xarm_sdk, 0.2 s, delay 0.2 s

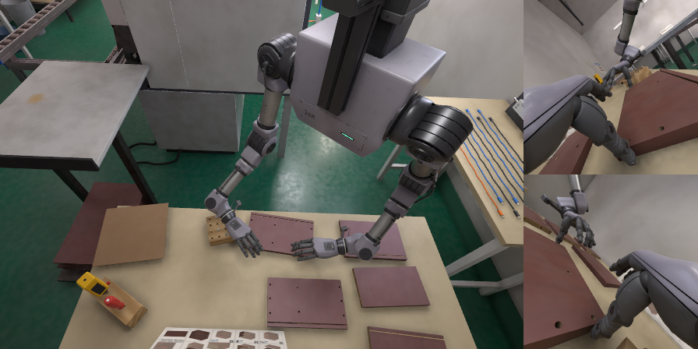R 299 -79 808, 7 60 -80, 6 80 60, 96, tips 13 -13 122, 26 105 124, 5 106 125, -16 106 122, -40 102 103. L 164 92 808, 41 -43 -80, -57 57 -60, 96, tips 20 15 122, 26 -105 124, 5 -106 125, -16 -106 122, -40 -102 103. Base. Camera 610 221 1855, -46 -40 -79, -68 73 3
right.set_servo_cartesian([299.2, -78.7, 808.3, 142.9, 1.1, 174.7])
right.set_gripper_position(850)
right.move_thumb(13.1, -12.8, 121.9)
right.move_index(25.9, 105.4, 124.4)
right.move_middle(5.0, 106.4, 125.3)
right.move_ring(-16.1, 106.2, 121.7)
right.move_little(-39.7, 102.0, 103.2)
left.set_servo_cartesian([163.9, 91.6, 808.0, -143.3, -0.7, -135.5])
left.set_gripper_position(850)
left.move_thumb(19.8, 15.1, 122.1)
left.move_index(25.9, -105.5, 124.4)
left.move_middle(5.0, -106.2, 125.3)
left.move_ring(-16.1, -106.3, 121.7)
left.move_little(-39.7, -102.1, 103.2)
base.move(0.0, 0.0, 0.0)

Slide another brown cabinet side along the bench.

right.set_servo_cartesian([240.6, -105.3, 808.5, 142.1, -0.3, 158.7])
right.set_gripper_position(788)
right.move_thumb(23.1, -9.1, 122.9)
right.move_ring(-16.1, 106.2, 121.8)
left.set_servo_cartesian([211.0, 97.1, 807.3, -141.9, 0.2, -151.1])
left.set_gripper_position(810)
left.move_thumb(12.2, -0.4, 125.7)
left.move_index(25.9, -105.4, 124.4)
base.move(0.0, 0.1, 0.0)
